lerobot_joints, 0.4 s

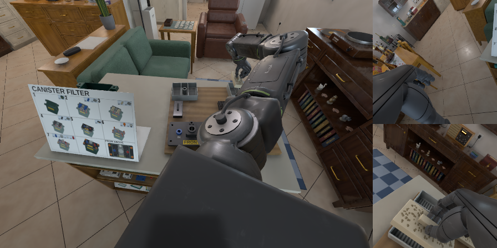R joints 60 107 -87 61 78 -73 119, 136 -818 967, 18 -12 -98, -89 -45 -11, 7, tips 12 29 104, 20 49 105, 5 49 105, -9 36 47, -18 35 43. L joints -20 135 38 104 109 -59 44, 516 242 1243, 0 0 -100, -100 0 0, 81, tips 13 10 103, 18 -89 104, 3 -90 105, -11 -90 102, -24 -88 86. Torso joints 740. Base. Head -63 52. Camera 88 -69 1403, 28 -55 -79, -89 -45 0
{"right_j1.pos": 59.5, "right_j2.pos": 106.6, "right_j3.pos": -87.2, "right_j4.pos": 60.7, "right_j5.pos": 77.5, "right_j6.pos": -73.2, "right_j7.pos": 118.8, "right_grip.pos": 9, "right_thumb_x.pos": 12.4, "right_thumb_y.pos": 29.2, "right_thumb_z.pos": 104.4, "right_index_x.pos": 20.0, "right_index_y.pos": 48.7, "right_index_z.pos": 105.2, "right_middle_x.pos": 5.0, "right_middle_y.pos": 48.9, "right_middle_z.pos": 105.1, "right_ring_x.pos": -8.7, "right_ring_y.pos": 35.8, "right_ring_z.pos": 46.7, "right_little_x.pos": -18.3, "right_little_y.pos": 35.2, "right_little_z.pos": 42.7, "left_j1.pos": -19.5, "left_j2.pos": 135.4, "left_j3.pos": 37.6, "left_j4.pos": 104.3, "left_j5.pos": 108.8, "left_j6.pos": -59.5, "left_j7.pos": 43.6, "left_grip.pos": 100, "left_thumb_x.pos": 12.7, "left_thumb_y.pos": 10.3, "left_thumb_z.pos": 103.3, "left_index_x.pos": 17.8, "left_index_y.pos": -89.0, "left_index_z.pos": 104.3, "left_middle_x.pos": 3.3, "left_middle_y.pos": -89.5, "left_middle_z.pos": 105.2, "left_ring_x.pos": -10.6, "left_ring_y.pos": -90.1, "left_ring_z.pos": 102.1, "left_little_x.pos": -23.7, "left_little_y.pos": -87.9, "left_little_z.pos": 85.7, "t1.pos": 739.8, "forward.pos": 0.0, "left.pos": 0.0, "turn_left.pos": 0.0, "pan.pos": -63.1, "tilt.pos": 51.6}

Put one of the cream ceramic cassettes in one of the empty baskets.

{"right_j1.pos": 59.4, "right_j2.pos": 104.7, "right_j3.pos": -92.1, "right_j4.pos": 59.4, "right_j5.pos": 80.0, "right_j6.pos": -69.0, "right_j7.pos": 120.1, "right_grip.pos": 0, "right_thumb_x.pos": 14.7, "right_thumb_y.pos": 47.2, "right_thumb_z.pos": 97.3, "right_index_x.pos": 18.3, "right_index_y.pos": 39.7, "right_index_z.pos": 101.9, "right_middle_x.pos": 4.8, "right_middle_y.pos": 40.9, "right_middle_z.pos": 101.0, "right_ring_x.pos": -8.8, "right_ring_y.pos": 36.0, "right_ring_z.pos": 46.4, "right_little_x.pos": -17.9, "right_little_y.pos": 35.2, "right_little_z.pos": 42.7, "left_j1.pos": -19.6, "left_j2.pos": 135.5, "left_j3.pos": 37.6, "left_j4.pos": 104.2, "left_j5.pos": 108.8, "left_j6.pos": -59.5, "left_j7.pos": 43.6, "left_grip.pos": 100, "left_thumb_x.pos": 12.7, "left_thumb_y.pos": 10.3, "left_thumb_z.pos": 103.3, "left_index_x.pos": 17.8, "left_index_y.pos": -89.0, "left_index_z.pos": 104.3, "left_middle_x.pos": 3.3, "left_middle_y.pos": -89.5, "left_middle_z.pos": 105.2, "left_ring_x.pos": -10.6, "left_ring_y.pos": -90.1, "left_ring_z.pos": 102.1, "left_little_x.pos": -23.7, "left_little_y.pos": -87.9, "left_little_z.pos": 85.7, "t1.pos": 739.9, "forward.pos": -0.2, "left.pos": 0.0, "turn_left.pos": 0.0, "pan.pos": -63.0, "tilt.pos": 51.6}
